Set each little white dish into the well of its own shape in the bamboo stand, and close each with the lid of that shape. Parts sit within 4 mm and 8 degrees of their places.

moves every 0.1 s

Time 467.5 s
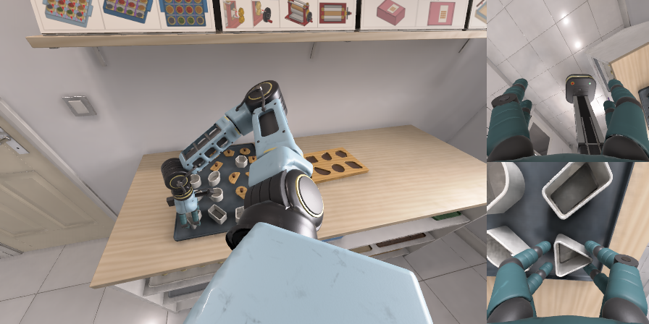C542 R458637325500600500528500404048t519468631i519532631m481532631r481468631e520545353 L373568224500600500533500594111t519566631i519434631m481434631r481566631e420526164 E430542

R501500499
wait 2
Rt500512500i500488500m500488500r500512500
hold
Rt500505500i500495500m500495500r500505500
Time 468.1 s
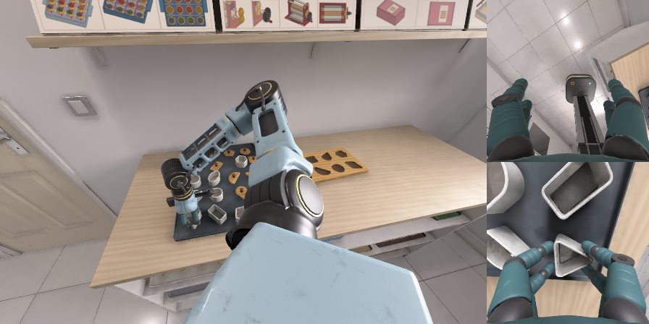C542 R458637325500600500528500404033t519476631i519525631m481526631r481475631e520545353 L373568224500600500533500594111t519566631i519434631m481434631r481566631e420527164 E430542

Rt500502499i500495498m500494498r500505498
Rt500506498i500488496m500487496r500512496
Rt500507497m500486496
R501495499t500509497i500487496m500486496r500514496
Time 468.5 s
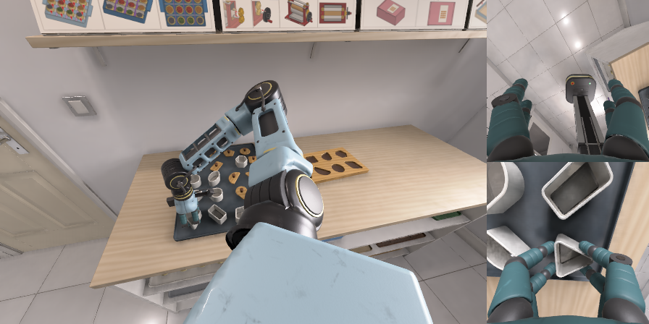C542 R458637325500600500528500404031t519476630i519523630m481524631r481476631e520545353 L373568224500600500533500594111t519566631i519434631m481434631r481566631e420527164 E430542

R501487499t500509498i500488497
R501476500
R502466500
R508463507i500486496m500485496r500514496
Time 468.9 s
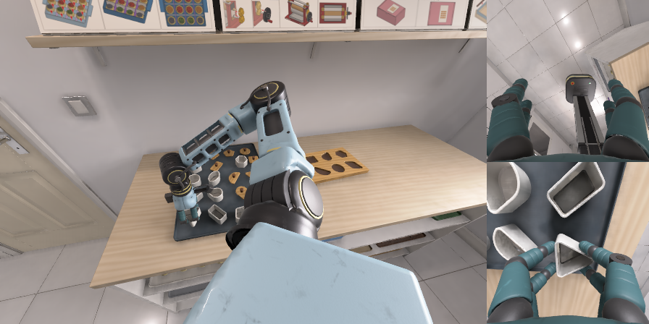C542 R458630325499600500528500404030t519477630i519523631m481524631r481477630e524545353 L373568224500600500533500594111t519566631i519434631m481434631r481566631e420526164 E430542

R518468519501500499500t500510497i500484495m500483495r500516495
R529477531t500511496i500482494m500481494r500518494e555565491
R538486540t500512497i500482494m500481494r500519494e558584479
R545494546500500499500e553581468
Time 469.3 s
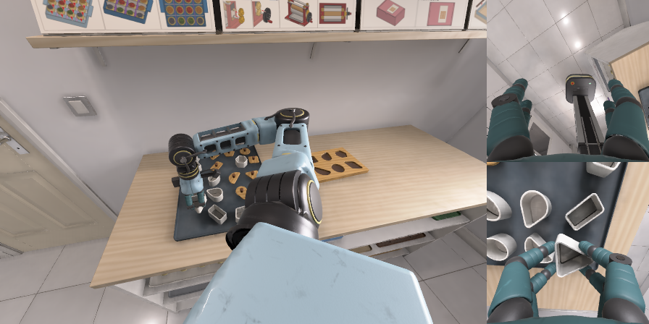C542 R465621334499600500528500404030t519477630i519523630m481523631r481477630e541565350 L373568224500600500533500594111t519566631i519434631m481434631r481566631e420527164 E430542

R550498549e545562463
R552500549e537541465
R553501548e534521470
R554501547e530507475
